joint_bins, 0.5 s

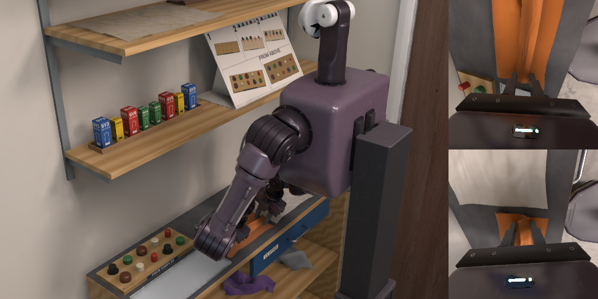R joints -23 3 -10 102 9 -57 91, 390 -183 844, 36 0 -93, -93 -1 -36, 31. L joints 18 24 -69 91 -15 -67 -5, 392 23 847, 36 0 -93, -93 0 -36, 25. Torso joints 915. Base. Camera -575 1154 1966, 58 -68 -45, -76 -64 -1

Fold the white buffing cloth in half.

148 124 131 118 126 79 125 81 103 97 198 111 55 110 127 81 128 128 128 128
